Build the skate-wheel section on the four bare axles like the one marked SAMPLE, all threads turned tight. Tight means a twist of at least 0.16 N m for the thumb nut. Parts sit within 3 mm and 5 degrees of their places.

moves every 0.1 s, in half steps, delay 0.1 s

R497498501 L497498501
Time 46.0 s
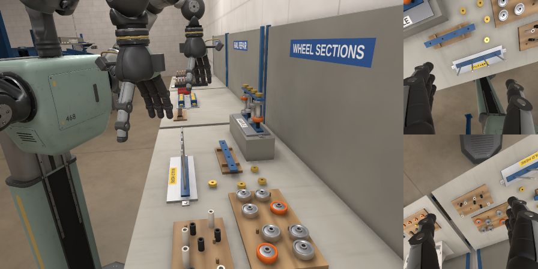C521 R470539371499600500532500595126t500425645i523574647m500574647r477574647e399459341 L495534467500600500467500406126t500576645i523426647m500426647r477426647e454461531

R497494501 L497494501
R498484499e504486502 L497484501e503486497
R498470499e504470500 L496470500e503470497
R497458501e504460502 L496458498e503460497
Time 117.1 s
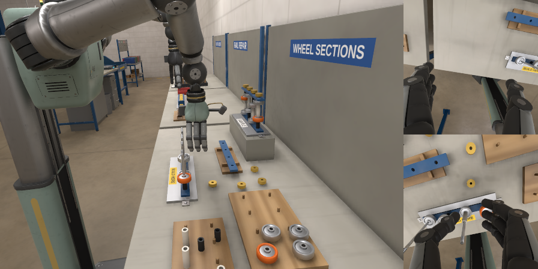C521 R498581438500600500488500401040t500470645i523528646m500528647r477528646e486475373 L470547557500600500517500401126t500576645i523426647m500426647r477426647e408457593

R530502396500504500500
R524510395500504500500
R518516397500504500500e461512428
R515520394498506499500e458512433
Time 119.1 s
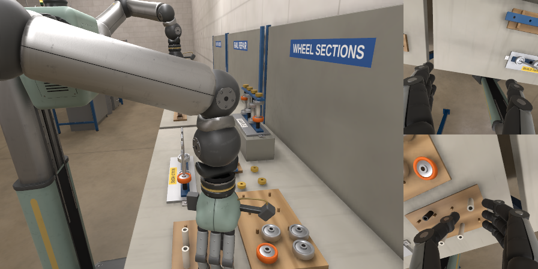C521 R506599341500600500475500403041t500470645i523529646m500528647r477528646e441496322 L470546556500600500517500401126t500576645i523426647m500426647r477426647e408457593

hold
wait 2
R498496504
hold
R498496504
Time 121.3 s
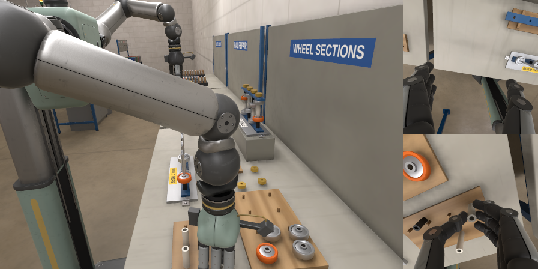C521 R505607342500600500475500403010t500489643i523509644m500516647r477509644e443498323 L470546556500600500517500401126t500576645i523426647m500426647r477426647e408457593

R492446529t500505499i500500501m500489497r500500501
R487436557t500500501i500503501m500490497r500502501
R483438579t500498501i500504501m500491497r500504501
R481448589500498500500t500498501i500504502m500492498r500504502
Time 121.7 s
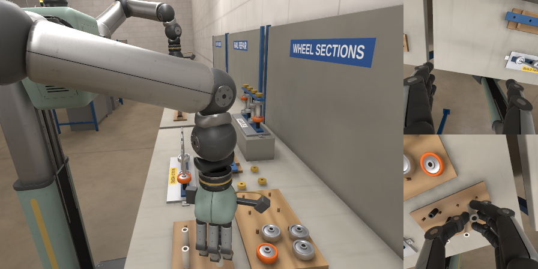C521 R504595350501600500475500403011t500489643i523508644m500517647r477508644e441497322 L470546556500600500517500401126t500576645i523426647m500426647r477426647e408457593

R478458595t500499500i500503501m500494498r500504501e531480515 Le503500499
R479462597501498503500t500499500i500503501r500503501
R479464597501496503500m500496499
R477466599500496500500
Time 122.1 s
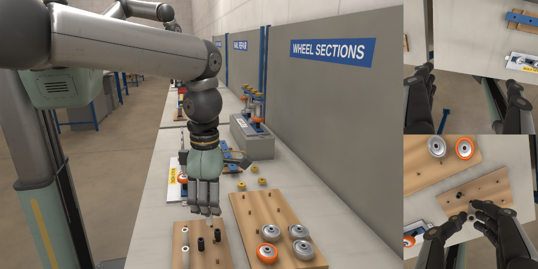C521 R500586371500600500477500403012t500485644i523512646m500515647r477512646e449493326 L470546556500600500517500401126t500576645i523426647m500426647r477426647e408457593

R479466599m500497499e555472535
R478468601502496501500e560462544
R478470601502496501500t500502499e562450554
R478472601500496500500m500496499e566454561
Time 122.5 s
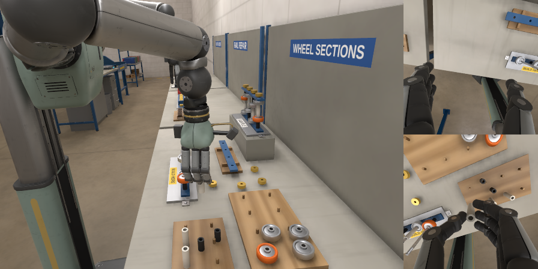C521 R495579393500600500480500402012t500484645i523513646m500514647r477512646e461484335 L470547556500600500517500401126t500576645i523426647m500426647r477426647e408457593

R479474599500496500500t500503499e563460567
R479476599502496501500i500499500e559456576
R479474599502496501500t500504499m500495498r500499500e555450583
R478474601502496501500e551458586
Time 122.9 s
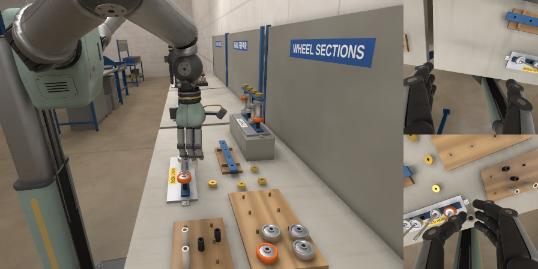C521 R491574415500600499483500402012t500485644i523512646m500514647r477512646e474474351 L470547556500600500517500401126t500576645i523426647m500426647r477426647e408457593

R477476603502496501500t500503499e549470591
R478478601502496501500t500502500m500496499r500501500e542474593
R478480601501496498500t500501500i500501500e537478593
R476480600501496498500m500497499
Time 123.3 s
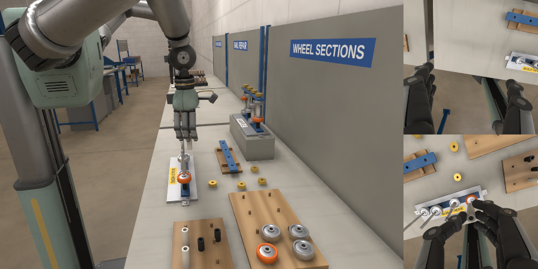C521 R486569437500600500486500401012t500485645i523512646m500514647r477512646e484468372 L470547557500600500517500401126t500576645i523426647m500426647r477426647e408457593

R476480600t500501500
R477482599502498501500
R478486601502496501500t500501500i500501501m500498499r500501501
R479488599
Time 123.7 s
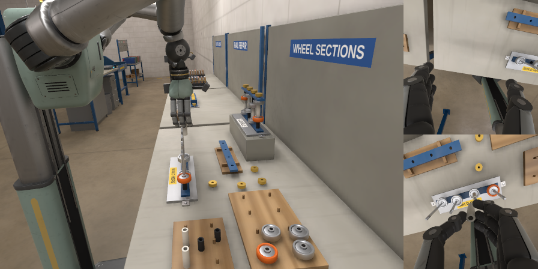C521 R482565460500600500488500401012t500484645i523513646m500514647r477513646e488466395 L470547557500600500517500401126t500576645i523426647m500426647r477426647e408457593

R478492601t500500499e499494601
R478496597502498501500
R480504580
R484510560t500501500
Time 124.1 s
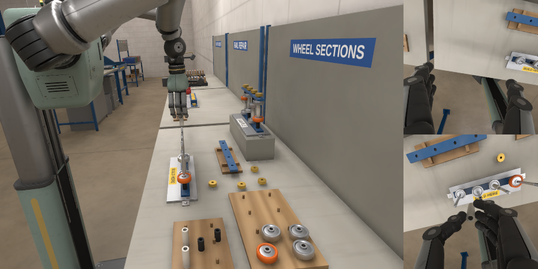C521 R477564482500600500490500401013t500484645i523514647m500514647r477514647e487465415 L470547557500600500517500401126t500576645i523426647m500426647r477426647e408457593

R492508531t500503499i500499499m500497499r500499499
Rt500506499i500498499m500496499r500498499
hold
Rt500504499
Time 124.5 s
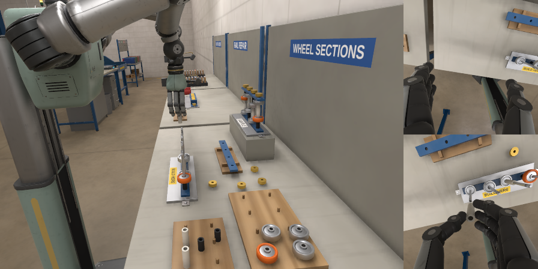C521 R476566488500600500490500401012t500485644i523512646m500514647r477513646e487467420 L470547557500600500517500401126t500576645i523426647m500426647r477426647e408457593

Rt500502500
R498498499t500501500
Rt500500499i500501500m500496499r500501500
R500498496t500500499
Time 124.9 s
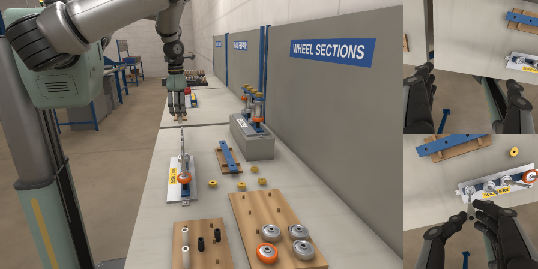C521 R476566488500600500490500401012t500485645i523512646m500515647r477512646e487467420 L470547557500600500517500401126t500576645i523426647m500426647r477426647e408457593

Rm500497499
Rt500501500
Rt500503500m500497499r500499500
Rt500505499i500499500m500496499
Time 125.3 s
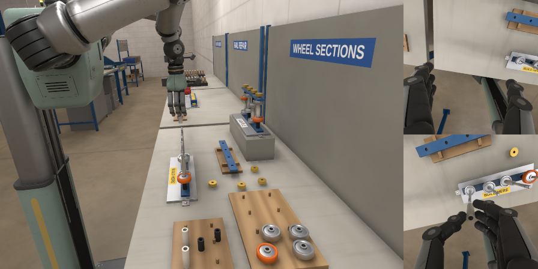C521 R476566488500600500490500401013t500484645i523513646m500514647r477513646e487467419 L470547557500600500517500401126t500576645i523426647m500426647r477426647e408457593

R498508499498500499500
R501524503496498498500t500503499
R503530503496498498500t500501499
R502520501498500499500m500496498
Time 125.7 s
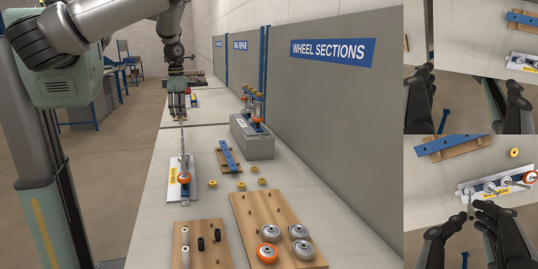C521 R477569488500600498491498400012t500486645i523512646m500515647r477512646e487469423 L470547557500600500517500401126t500576645i523426647m500426647r477426647e408457593

R499518497i500501501r500501501
R497522497t500501500m500497499
R497536497t500501500i500501500
R499552497504500500500
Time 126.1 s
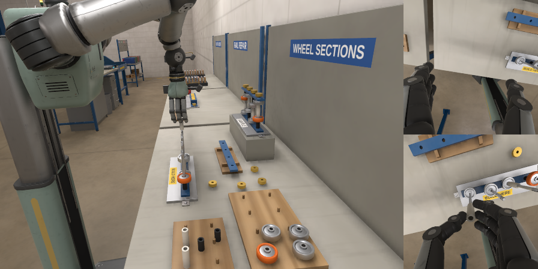C521 R477574489501600498490498400012t500484645i523513647m500514647r477513647e488473424 L470547557500600500517500401126t500576645i523426647m500426647r477426647e408457593

R499562497t500501500m500498499
R499564497502500501500
R499566497
R499566497
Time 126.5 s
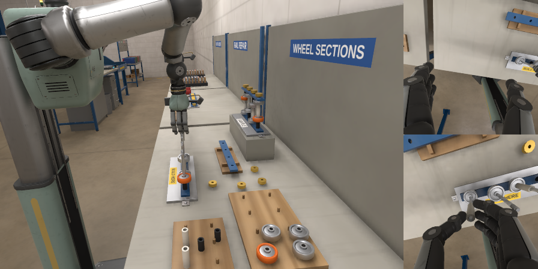C521 R477588489500600499490499400013t500484645i523513646m500514647r477513647e490482426 L470547557500600500517500401126t500576645i523426647m500426647r477426647e408457593

R497558497
R499548497
R499530497e498514510
R499512497e500504506
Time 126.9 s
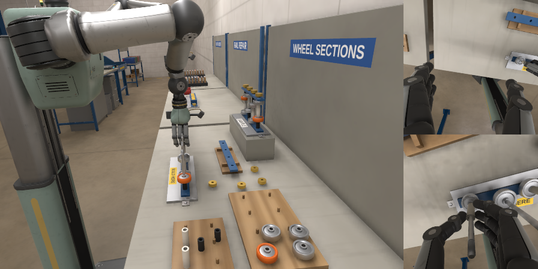C521 R477601488500600499490499400013t500484645i523513646m500514647r477513647e490489428 L470547557500600500517500401126t500576645i523426647m500426647r477426647e408457593

hold
hold
hold
Rm500498500
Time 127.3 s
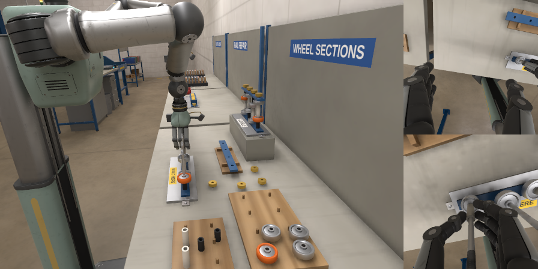C521 R477601489500600500490500400013t500484645i523513646m500514647r477513647e490489428 L470547557500600500517500401126t500576645i523426647m500426647r477426647e408456593

hold
R497500497
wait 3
R499498497t500501500m500499500
Rt500499500m500499500
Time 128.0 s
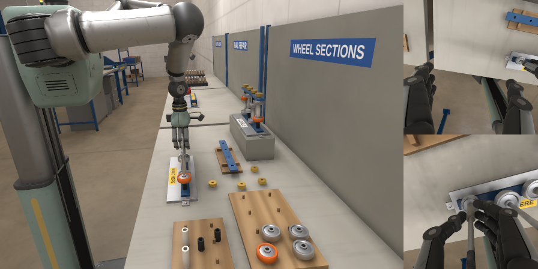C521 R477601488500600500490500400013t500484645i523513646m500514647r477513647e490489428 L470547557500600500517500401126t500576645i523426647m500426647r477426647e408456593

Ri500501500m500501500r500501500
R497498497t500499500
R497494497t500499500i500502500m500502500r500502500
R501488498t500498500i500502500m500502500r500502500
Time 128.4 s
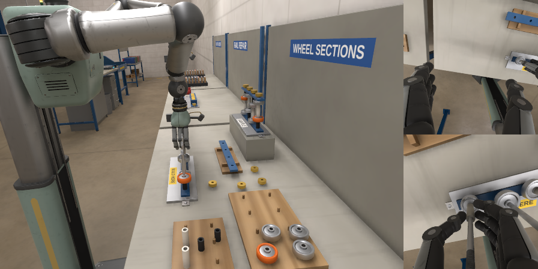C521 R477601488500600500490500400015t500483645i523514646m500515647r477514647e490489428 L470547557500600500517500401126t500576645i523426647m500426647r477426647e408456593

R519466497t500495500i500506500m500505500r500506500
R540442493t500492500i500509501m500508500r500509500
R552426489500502500500t500490500i500511501m500510500r500511500
R559418483500504500500t500488500i500512501m500511500r500512500
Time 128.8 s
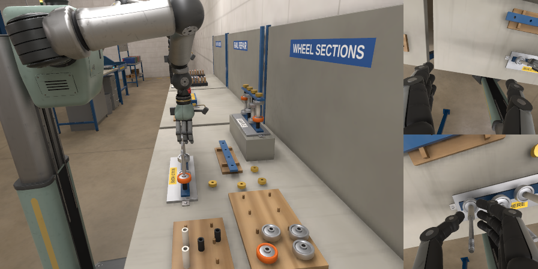C521 R485590487500600500489500401028t500476645i523522647m500522647r477522647e491481423 L470547557500600500517500401126t500576645i523426647m500426647r477426647e408456593

R563420472500508500500t500488500i500512500m500512500r500512500
R569430459502512501500t500487500i500513500m500512500r500512500
R574450442500514500500t500487499i500513499m500512499r500512499
R572470426500514500500t500488499i500512499m500512499r500511499
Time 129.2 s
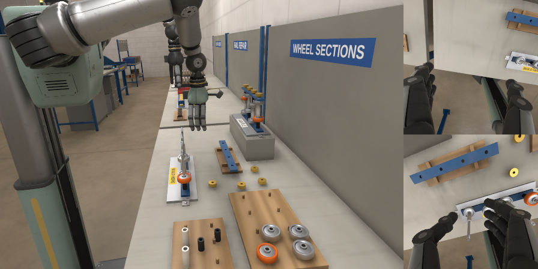C521 R500575479500600500482500402055t500463645i523536647m500536647r477536647e491472412 L470547557500600500517500401126t500576645i523426647m500426647r477426647e408456593

R567490415500516500500r500508500
R564504407500518500500t500495500i500504500e501500435
R558516407500518500500m500502500
R552522405500520500500
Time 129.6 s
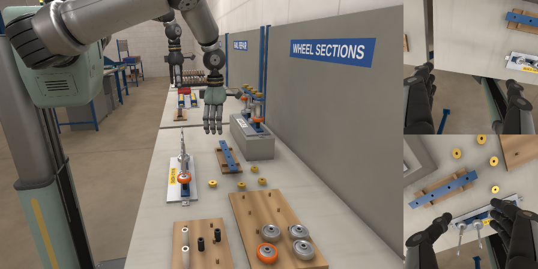C521 R515576460500600500469500405071t500455645i523544646m500544646r477543647e491472396 L470547557500600500517500401126t500576645i523426647m500426647r477426647e408457593

R548526403500522500500
R546528404499522497500
R542532403499524497500
R540534402500526500500
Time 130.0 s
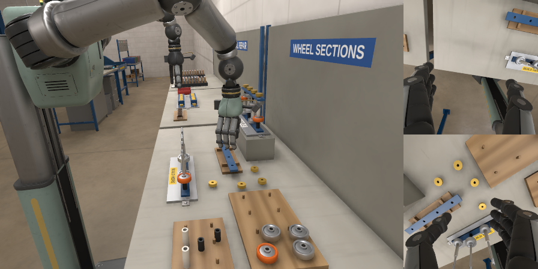C521 R525582439500600500453500412072t500455645i523544647m500544646r477544647e490477382 L470547557500600500517500401126t500576645i523426647m500426647r477426647e408457593

R540534402500526500500e491520453
R538534401500524500500
R536532402500524500500e490534455
R536532402500524500500e490544455
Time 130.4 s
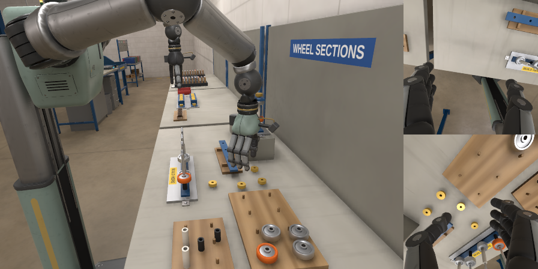C521 R534590418500600500437500422072t500455645i523544647m500544646r477544647e488483371 L470547557500600500517500401126t500576645i523426647m500426647r477426647e408457593

R535532400501522498500e489534463
R534532397501522498500e490524472
R534526402498520499500e492534473
R534524402498518499500e495538481
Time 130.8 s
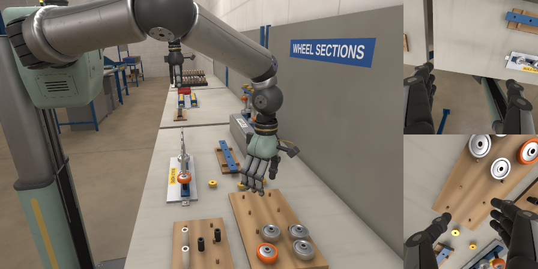C521 R542597396500600500425500433072t500455645i523544647m500544646r477544647e485490363 L470546556500600500517500401126t500576645i523426647m500426647r477426647e408457593

R533528399500516500500e497534490
R533526399500514500500
R531520398500514500500
R529516402501514498500e507536509
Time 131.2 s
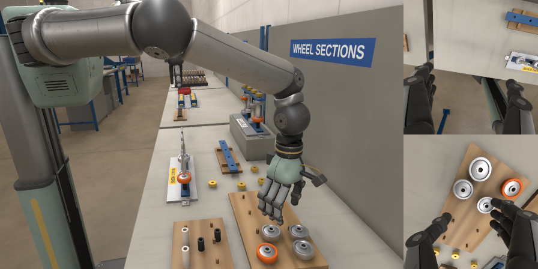C521 R550603374499600500418500442072t500455645i523544647m500544646r477544647e484496361 L470547556500600500517500401126t500576645i523426647m500426647r477426647e408457593

R525512417499510497500e510538517
R516510440498506499500
R508504471
R501500492
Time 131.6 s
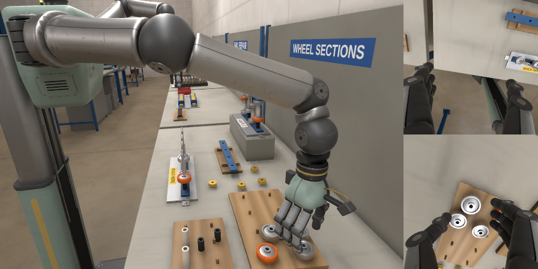C521 R555605360500600500415500447072t500455645i523544647m500544646r477544647e486502364 L470546556500600500517500401126t500576645i523426647m500426647r477426647e408457593

hold
hold
hold
hold
R497498503
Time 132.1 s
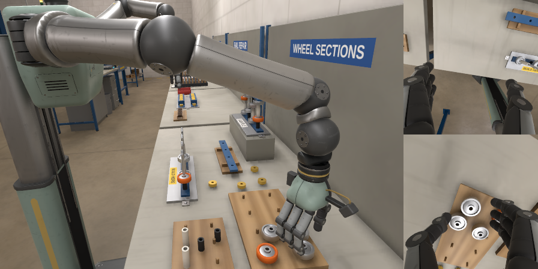C521 R555605360500600500415500447072t500455645i523544647m500544646r477544647e486502365 L470546556500600500517500401126t500576645i523426647m500426647r477426647e408456593

hold
hold
hold
R496520500t500504500i500496500m500496500r500497500
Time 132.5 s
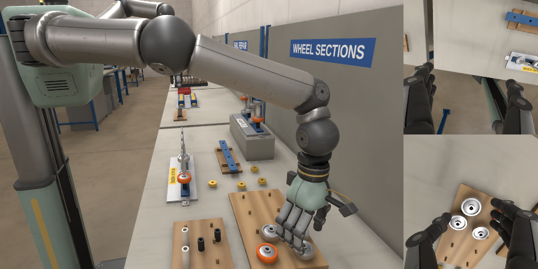C521 R555605360500600500415500447072t500455645i523544647m500544646r477544647e486502364 L470547556500600500517500401126t500576645i523426647m500426647r477426647e408456593

R496542498t500507500i500493500m500493500r500493500
R496544498t500510500i500490500m500490500r500490500
R497532501t500512500i500489500m500489500r500488500
R497518501t500504500i500498500m500498500r500498500
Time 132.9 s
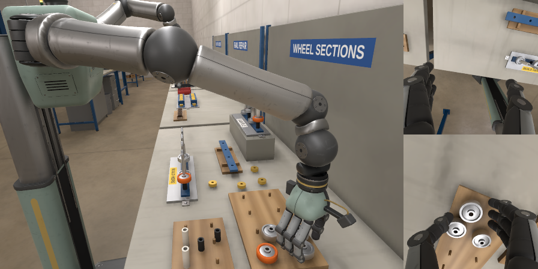C521 R555613360500600500415500447058t500461645i523537647m500537646r477537647e487508368 L470547556500600500517500401126t500576645i523426647m500426647r477426647e408456593

R496508500t500515497i500492499m500492499r500493499
Rt500501500i500498500m500498500r500498500
Rt500501500i500499500m500499500r500499500
Rt500509498i500496499m500494499r500495499
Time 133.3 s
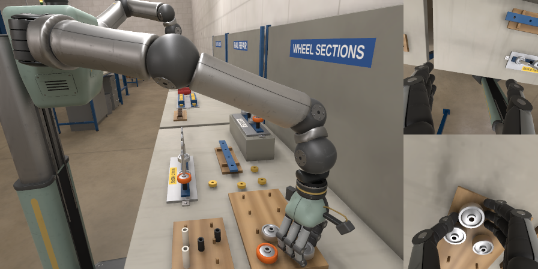C521 R555615360500600500415500447046t500469644i523531646m500532646r477531647e487509369 L470546556500600500517500401126t500576645i523426647m500426647r477426647e408456593

Rt500518495i500492498m500491498r500491498
R496494500t500520494i500490498m500489498r500490498
R496488500i500492499m500487498r500492499
R494474498t500511498i500497500m500488499r500497500
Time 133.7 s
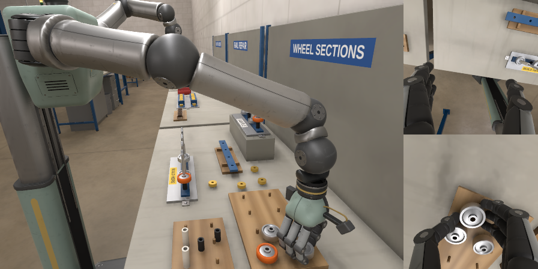C521 R555615360500600500415500447042t500474643i523524645m500534647r477524645e487508368 L470547556500600500517500401126t500576645i523426647m500426647r477426647e408457593

R490462503t500506499i500501501m500490499r500499500
R472448525500496500500t500503500i500502501m500491499r500501500
R454436550500492500500t500502500i500503501m500492499
R440438566500486500500t500501500m500493499r500502500
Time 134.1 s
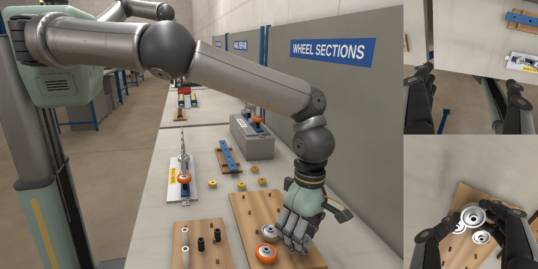C521 R551606364500600500416500445043t500473644i523524646m500534647r477525646e482499358 L470547556500600500517500401126t500576645i523426647m500426647r477426647e408457593

R433446574500482500500t500501500i500503500m500494499
R431452578500480500500t500501500r500502501
R431454578502480501500t500501500i500502500m500495499
R431458580501476503500t500500499
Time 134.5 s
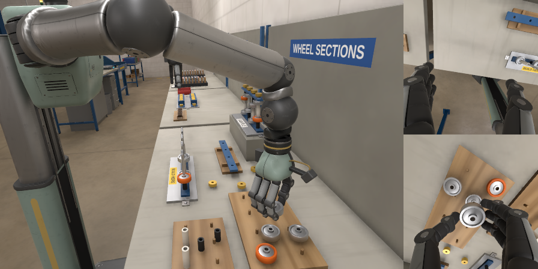C521 R537595380501600500424500435044t500471645i523527646m500533647r477527646e476491349 L470546556500600500517500401126t500576645i523426647m500426647r477426647e408456593

R431460578499474502500r500501500
R429460579500472500500t500501500
R429460579502470501500t500501500
R429462579501468503500t500503500m500495499r500499500e511472520
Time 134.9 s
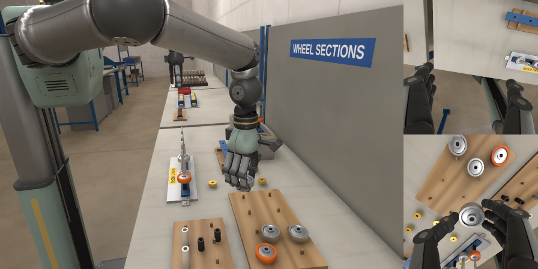C521 R522586397501600500439500421045t500470645i523528646m500532647r477528647e474488347 L470547556500600500517500401126t500576645i523426647m500426647r477426647e408456593

R430462581500468500500e516454530
R431466580500470500500e518458535
R429466579499470502500m500497500e521470539
R429466579501472503500t500502500r500501500e521464548
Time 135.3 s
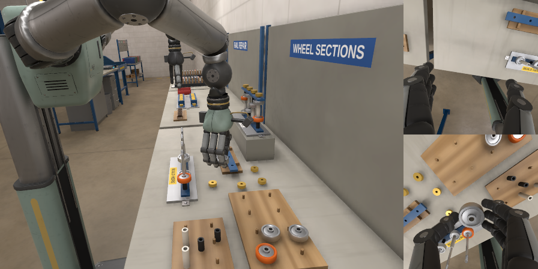C521 R507578415501600500459500409044t500470645i523528646m500532647r477527647e478479354 L470547556500600500517500401126t500576645i523426647m500426647r477426647e408456593

R431468580502474501500e521452559
R428472581500476500500
R425474582500478500500
R428480581501482503500
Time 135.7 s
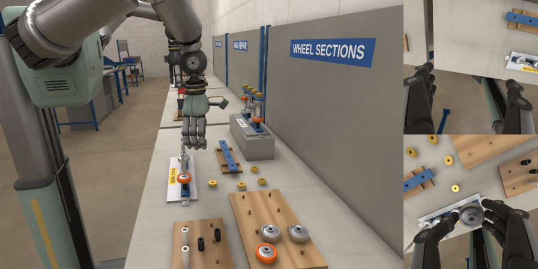C521 R491572432501600500478500402045t500470645i523528646m500532647r477528647e483471368 L470546556500600500517500401126t500576645i523426647m500426647r477426647e408456593

R429484579501484503500t500501499
R436496571502486501500i500501500e521488580
R449506555500490500500
R470504531
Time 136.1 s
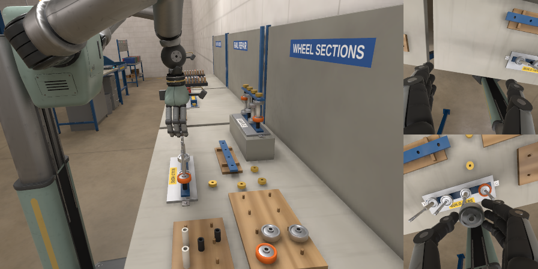C521 R477570449500600500489500401045t500469645i523528646m500532647r477528647e488468385 L470547557500600500517500401126t500576645i523426647m500426647r477426647e408456593

Rt500504500i500499500m500496499r500499500
Rt500506499i500498500m500495499r500498500
R500500494502500501500t500507499
Rt500505499
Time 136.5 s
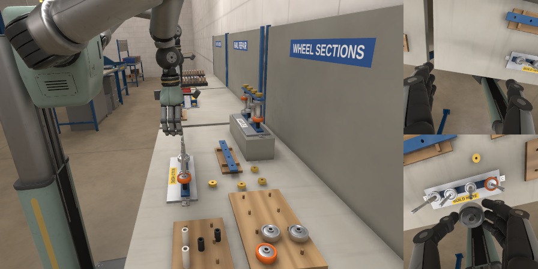C521 R475570451500600500490500400044t500470645i523527646m500532647r477527647e488468386 L470547557500600500517500401126t500576645i523426647m500426647r477426647e408456593

R501502498t500503500i500501500m500496499r500501500
R516516498499500502500t500501500
R530530495m500496499
R524530495499500502500
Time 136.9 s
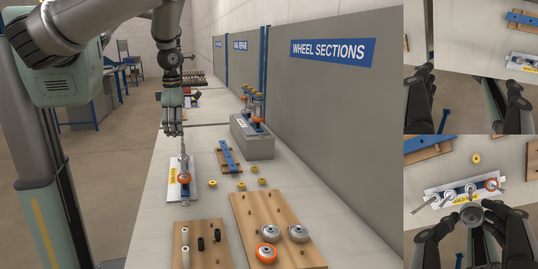C521 R477573451499600499490499400044t500470645i523528646m500532647r477527647e489471386 L470547557500600500517500401126t500576645i523426647m500426647r477426647e408457593

R510522496m500497500r500501500
R501516498
R496516498t500501500
R496528498501500498500
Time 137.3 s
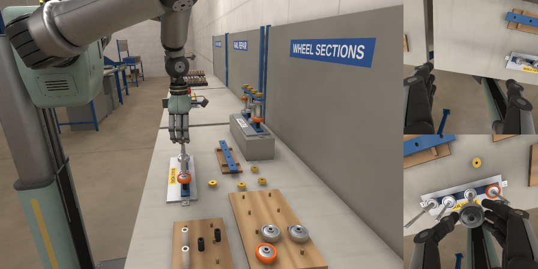C521 R480578451498600499490499400045t500470645i523528646m500532647r477528647e490474386 L470547557500600500517500401126t500576645i523426647m500426647r477426647e408457593

R496540498502500496500i500501500
R499552497
R499560497
R499552497
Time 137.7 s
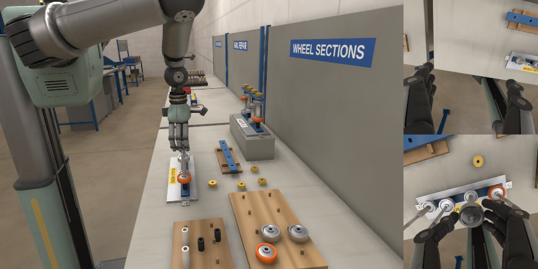C521 R480588451500600499490499400045t500469645i523529646m500532647r477528647e492482388 L470547557500600500517500401126t500576645i523426647m500426647r477426647e408457593

R498538499
R497520497501500498500
hold
hold
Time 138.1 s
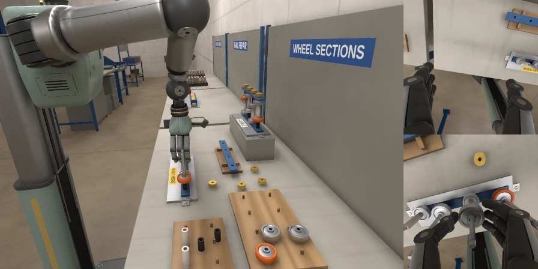C521 R480596451500600500490500400045t500469645i523529646m500531647r477528647e493486389 L470547557500600500517500401126t500576645i523426647m500426647r477426647e408457593

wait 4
R499500497
hold
hold
R499498497m500498499
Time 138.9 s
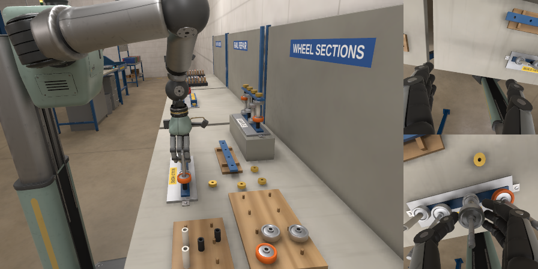C521 R480596451500600500490500400045t500469645i523529646m500531647r477528647e493486389 L470547557500600500517500401126t500576645i523426647m500426647r477426647e408457593

Rt500501500m500499500
Rt500499500m500501500
Ri500501500r500501500
R499494497t500498500i500502500m500501500r500502500
R499486497m500502500e498486499
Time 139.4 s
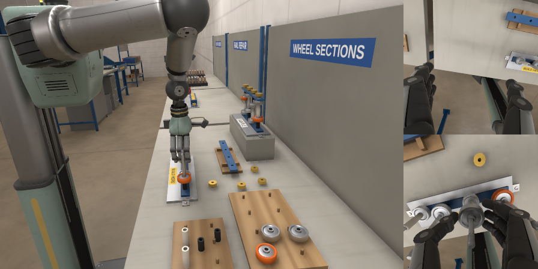C521 R480595451500600500490500400046t500469645i523529646m500532647r477528647e493486389 L470547557500600500517500401126t500576645i523426647m500426647r477426647e408457593

R496460498t500496500i500504500m500504500r500504500e494468498
R497432497t500493500i500507500m500506500r500507500e490454487
R503416493t500490500i500510501m500509500r500510500e485444474
R512416481500502500500t500489499i500512500m500510499r500512500e480446466
